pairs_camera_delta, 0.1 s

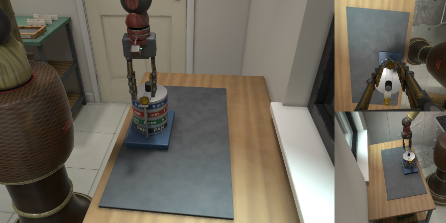R -74 -65 936, 3 82 57, -100 2 2, 44. Base. Camera 709, -3 -82 -57

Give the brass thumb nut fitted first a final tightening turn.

position x=+1 y=+12 z=+8 rotation rx=+0.0 ry=+0.0 rz=+0.1 grip=-40
